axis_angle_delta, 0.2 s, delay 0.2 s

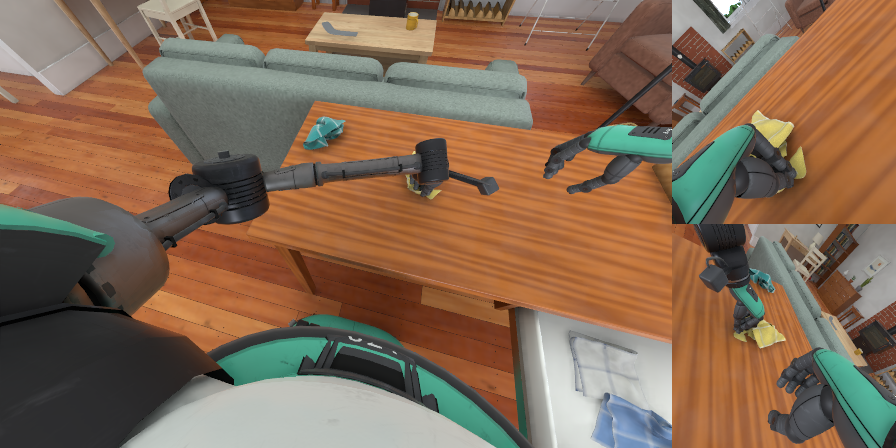R 509 -323 926, 5 5 -100, 64 76 7, 30, tips 15 24 124, 21 69 126, 4 70 125, -12 70 122, -28 72 109. L 530 -102 796, 2 -1 -100, -97 26 -2, 0, tips 12 -41 126, 21 -46 124, 4 -51 125, -12 -47 122, -28 -49 109. Base. Head 15 54. Camera 121 19 1278, 46 15 -87, 26 -97 -3

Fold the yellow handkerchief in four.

right position: 0.0 0.0 0.0; rotation: -0.44 0.56 -0.70 0.1; gripper: 3.0; thumb: 0.0 0.1 0.0; index: 0.0 0.0 -0.1; middle: 0.0 -0.1 0.0; ring: 0.0 0.0 0.0; little: 0.0 0.0 0.0
left position: 0.0 0.1 0.2; rotation: -0.52 0.85 0.04 0.2; thumb: 0.5 -2.6 -1.0; index: -0.1 0.6 -0.4; middle: 0.1 0.6 -0.3; ring: 0.0 0.0 0.0; little: 0.0 0.0 0.0
base: 0.0 0.0 0.0
